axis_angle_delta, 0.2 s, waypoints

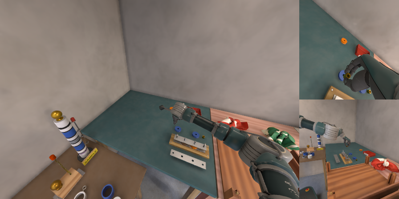R 642 -198 905, -1 0 -100, 91 -42 -1, 10, tips 15 35 124, 24 60 125, 6 59 125, -10 42 56, -22 41 51. Base. Camera 143 -6 1453, 82 -1 -57, -2 -100 0

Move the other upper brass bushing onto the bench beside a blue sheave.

position: 4.1 0.4 -1.5; rotation: -0.11 -0.99 -0.01 0.4; gripper: 0.0; thumb: 0.0 1.1 -0.3; index: -0.1 -0.6 -0.2; middle: 0.0 -0.5 -0.2; ring: -0.1 0.2 -0.1; little: 0.0 0.0 0.0
base: 0.0 0.0 0.0
